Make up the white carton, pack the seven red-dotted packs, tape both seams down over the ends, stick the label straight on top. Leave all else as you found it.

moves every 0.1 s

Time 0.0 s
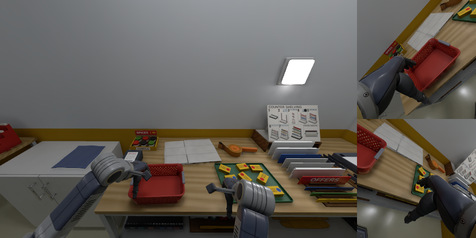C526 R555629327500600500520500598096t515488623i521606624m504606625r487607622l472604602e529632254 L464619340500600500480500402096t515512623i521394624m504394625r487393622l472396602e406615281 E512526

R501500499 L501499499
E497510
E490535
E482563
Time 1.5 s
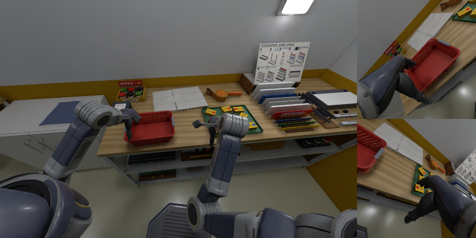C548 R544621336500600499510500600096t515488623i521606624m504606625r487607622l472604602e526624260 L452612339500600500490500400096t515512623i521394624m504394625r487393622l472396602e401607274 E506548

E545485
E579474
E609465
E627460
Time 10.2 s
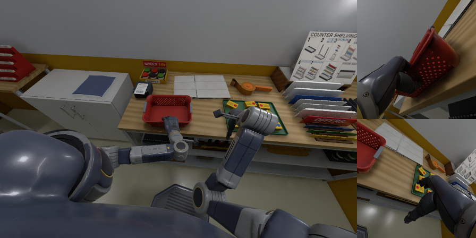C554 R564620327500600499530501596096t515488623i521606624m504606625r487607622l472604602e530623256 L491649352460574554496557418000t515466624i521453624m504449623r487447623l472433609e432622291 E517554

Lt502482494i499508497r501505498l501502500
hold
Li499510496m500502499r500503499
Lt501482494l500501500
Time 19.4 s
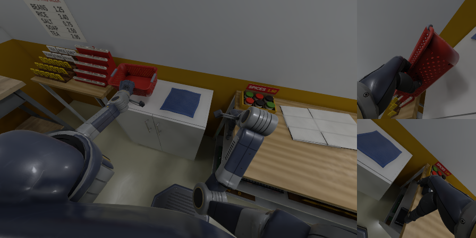C554 R564620327500600499530501596096t515488623i521606624m504606625r487607622l472604602e531623256 L428632405472574561480558421000t516466624i525454624m504449624r486448623l472440609e402603282 E517554

L501533498
L501532498i494511495
L500532498
L500532498
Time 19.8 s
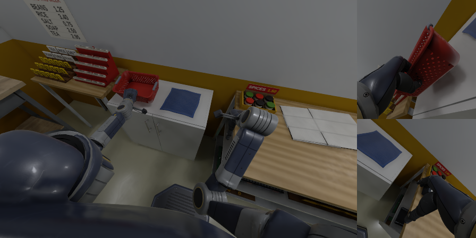C554 R564620327500600499530500596096t515488623i521606624m504606625r487607622l472604602e531623256 L428648405472574561480558421000t516466624i526454624m504450624r486448623l472440609e412615279 E517554

L501530499e526520497
L501526499i494512494r501505498e526518498
L501518499e525516498
L501512498e520511498
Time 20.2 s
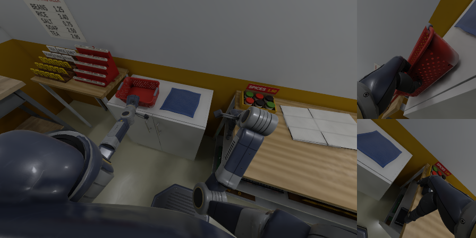C554 R564620327500600499530501596096t515488623i521606624m504606625r487607622l472604602e531623256 L428660405472574561480558421000t515466624i520453624m504450624r486448623l472440609e424623277 E517554

L500505497i499511495m501503499e511506499
Le504502500
Le501500501
Le501500501
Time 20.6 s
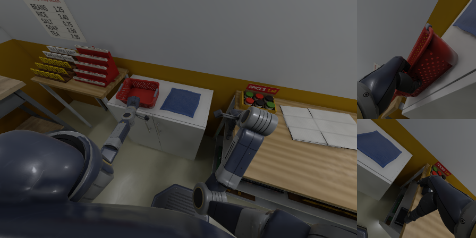C554 R564620327500600499530500596096t515488623i521606624m504606625r487607622l472604602e531623256 L428662405472574561480558421000t514466624i519453624m504450624r486448623l472440609e426624277 E517554

Le501501501
Le501501501
L501498499500500500500t504486495i501509496m500502499r501503499
Lt501495499i500503499m500501500r500501500
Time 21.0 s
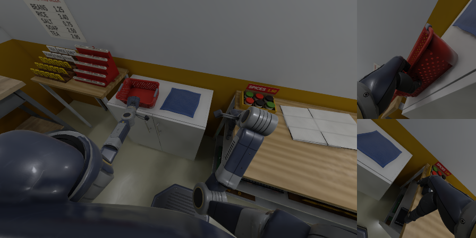C554 R564620327500600499530501596096t515488623i521606624m504606625r487607622l472604602e531623256 L428662405472574561479557421000t514466624i520453624m504450624r486448623l472440609e426624277 E517554

L500498498t500501500i500499500m500499500r500499500l500499500
Lt500502500i499498500m500498500r500498499l500498500
Lt500502500i499494501m500496500r500496500l500496500
Lt501502500i499494501m500495500r500496500l500495500
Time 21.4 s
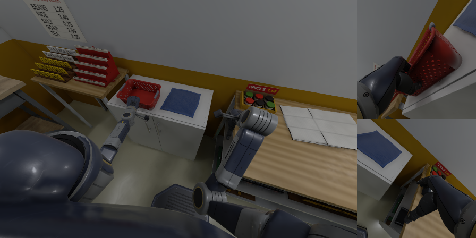C554 R564620327500600499530500596096t515488623i521606624m504606625r487607622l472604602e531623256 L428662405472574561480557421005t513470624i519452625m504448624r486445623l472438609e425624277 E517554

Lt501510500i499478500m500485501r501485500l499491501
Lt502520500i500467498m500482501r500481499l500483501
Lt502527499i502462497m500474501r501479499l500473499
Lt501515499i502480499l500482499
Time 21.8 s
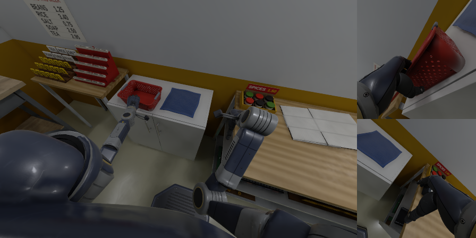C554 R564620327500600499530501596096t515488623i521606624m504606625r487607622l472604602e531623256 L428662405472574561480557421051t515489625i519420624m504427625r487426623l471417610e426624277 E517554

Lt500503500i502494501m500488500r501488499l501495499
Li501502501l501501500
hold
Lr500499500l500497499
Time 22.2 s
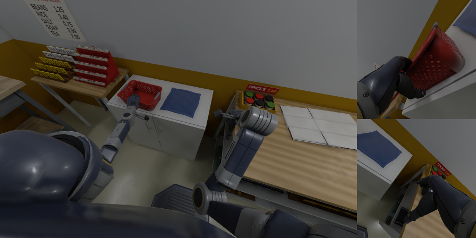C554 R564620327500600499530500596096t515488623i521606624m504606625r487607622l472604602e531623256 L428662405472574561480558421063t515492625i521414625m504415625r488414622l473413610e426624277 E517554

hold
L501498499l499497499
Ll499497499
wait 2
L500498499
L500493499
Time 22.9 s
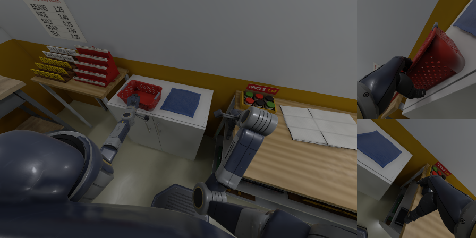C554 R564620327500600499530500596096t515488623i521606624m504606625r487607622l472604602e531623256 L428662405472574561480558421063t515492625i521414625m504415625r488414622l473413610e425624277 E517554

L501476500
L501462499
L500464498e464472507
L501471498e473476508
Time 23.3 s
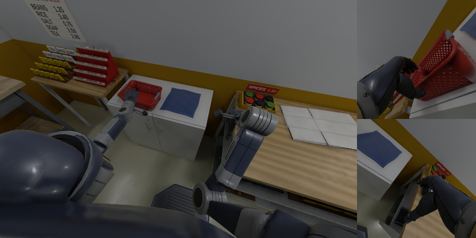C554 R564620327500600499530500596096t515488623i521606624m504606625r487607622l472604602e531623256 L428649405472574561480558421063t515492625i521414625m504415625r488414622l473413610e412614279 E517554

L501482499e486485505
L501493499e496494502
L501498499e500499501
Le500501501
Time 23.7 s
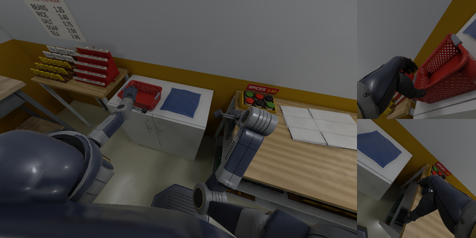C554 R564620327500600499530501596096t515488623i521606624m504606625r487607622l472604602e531623256 L428645405472574561480557421063t515492625i521414625m504415625r488414622l473413610e408611280 E517554

hold
L501498498t500503500i500498500m500497500r500497500l500496499
L506487490502493505500t500510500i500490500m500489500r500490500l499490496
L511472481505484510500l500492497
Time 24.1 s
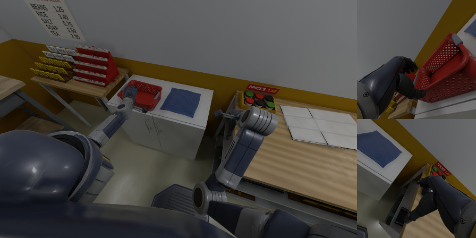C554 R564620327500600499530500596096t515488623i521606624m504606625r487607622l472604602e531623256 L429642404467573560481558421070t515496625i521411625m504411625r487410622l473410609e409612279 E517554

L515465475506480512500l499493497
L515465474505479511500
L516468474501483506500r500499500
L517473474496487499500
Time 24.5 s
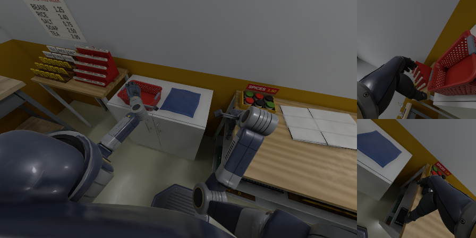C554 R564620327500600499530501596096t515488623i521606624m504606625r487607622l472604602e531623256 L434627393442563551496561421083t515502625i521404625m504404625r487404622l473406607e418619280 E517554

L519479473491492491500
L521483473487497485500e505499510
L522485474485502482500e500496510
L522485475486506482500e498496509
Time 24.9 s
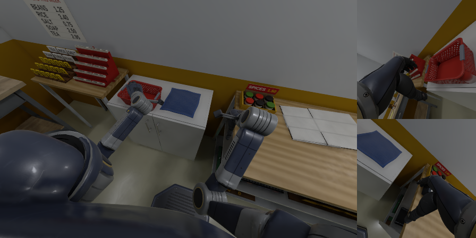C554 R564620327500600499530500596096t515488623i521606624m504606625r487607622l472604602e531623256 L443621381454582535511544411083t515502625i521404625m504404625r487404622l473406607e421619284 E517554

L522485477487510482500e496496506
L522484479488514482500e494495504
L521483480490516482500e492494502
L520483480491517482500
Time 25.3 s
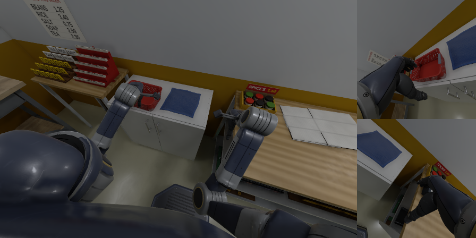C554 R564620327500600499530501596096t515488623i521606624m504606625r487607622l472604602e531623256 L453615371484596525502525403083t515502625i521404625m504404625r487404622l473406607e419617285 E517554

L513482479493518484500
L505481477496519486500
L493480473500521490500
L481479470505522494500
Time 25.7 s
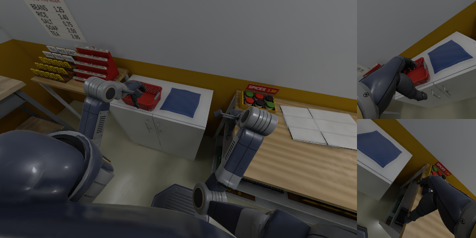C554 R564620327500600499530501596096t515488623i521606624m504606625r487607622l472604602e531623256 L456606361510598519477521405083t515502625i521404625m504404625r487404622l473406607e415617279 E517554

L471478468508523497500
L465477467510523499500e500505475
L469480472510519499500e506506487
L478486480507514499500e506505497
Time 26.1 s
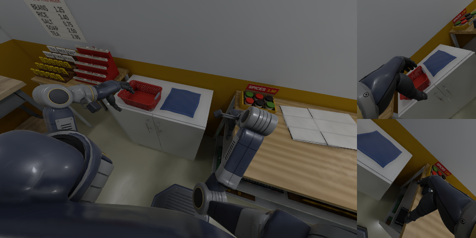C554 R564620327500600499529500596096t515488623i521606624m504606625r487607622l472604602e531623256 L443597348521594529449535421083t515502625i521404625m504404625r487404622l473406607e415619269 E517554

L488493489503508500500e502502502
hold
L500500499500500500500
hold
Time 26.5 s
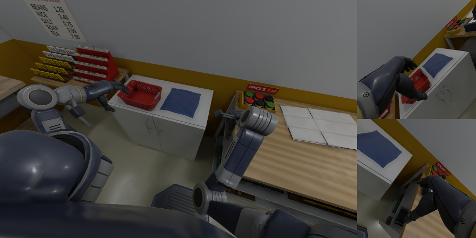C554 R564620327500600499530501596096t515488623i521606624m504606625r487607622l472604602e531623256 L440595346523593530444538426083t515502625i521404625m504404625r487404622l473406607e416620269 E517554

hold
B500498500
B499493501
B499487502
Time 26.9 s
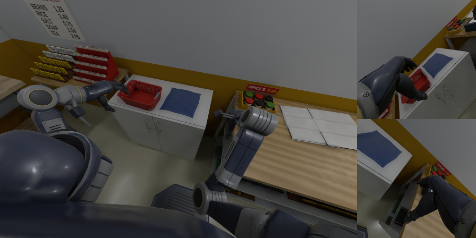C554 R564620327500600499529500596096t515488623i521606624m504606625r487607622l472604602e532623256 L440595345523593530444538426083t515502625i521404625m504404625r487404622l473406607e417620269 E517554

B499481503
B498476503
B497470504
B497465505
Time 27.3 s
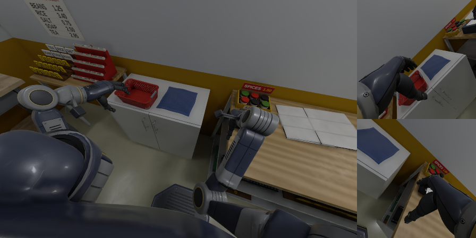C554 R565620327500600499530501596096t515488623i521606624m504606625r487607622l472604602e531623256 L440595345523593530444538426083t515502625i521404625m504404625r487404622l473406607e417620269 E517554

B497460506
B497456506
B497452507
B496448508
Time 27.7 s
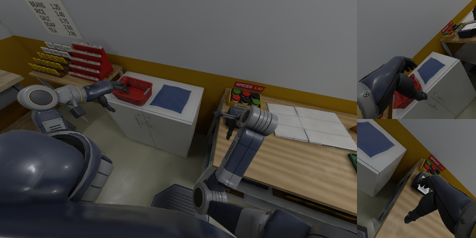C554 R564620327500600499530500596096t515488623i521606624m504606625r487607622l472604602e531623256 L440595346523593530444538426083t515502625i521404625m504404625r487404622l473406607e417620269 E517554

B495443508
B495440508
B495437509
B495435509
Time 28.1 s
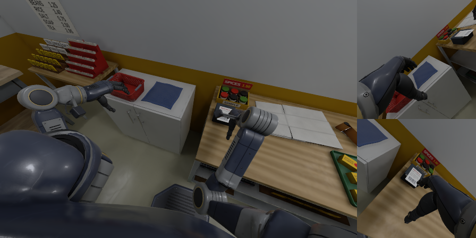C554 R564620327500600499530500596096t515488623i521606624m504606625r487607622l472604602e531623256 L440595346523593530444538426083t515502625i521404625m504404625r487404622l473406607e416620269 E517554

B495432510
B495431510
B495430510
B495429510
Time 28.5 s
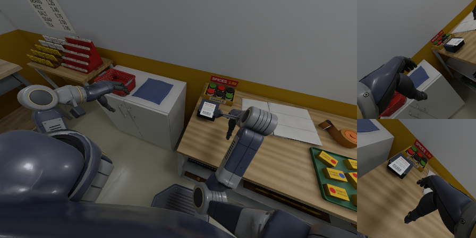C554 R564620327500600499530501596096t515488623i521606624m504606625r487607622l472604602e531623256 L440595346523593530444538426083t515502625i521404625m504404625r487404622l473406607e416620269 E517554

B495428510
B495429510
B495430510
B495430510
